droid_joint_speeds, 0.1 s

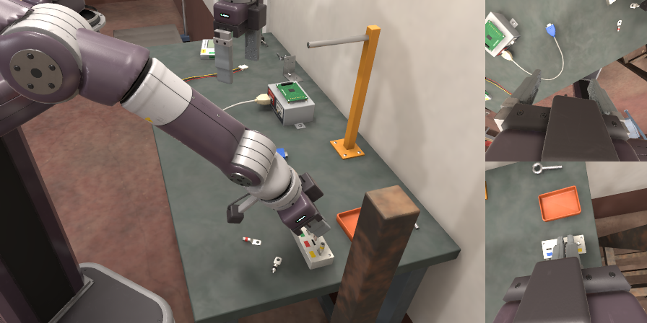R joints -31 67 40 26 34 15 -45, 593 165 66, 41 41 -81, 71 -70 0, 7. L joints 21 12 21 116 0 31 -21, 360 304 254, 0 0 -100, 0 -100 0, 94. Torso joints 800. Camera 703 -313 606, -37 67 -64, 88 48 0

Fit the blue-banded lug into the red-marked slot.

[0.00, 0.02, 0.00, -0.02, 0.01, 0.00, -0.01, 1.00, 0.00, 0.00, 0.00, 0.00, 0.00, 0.00, 0.01, 0.00, 0.000]
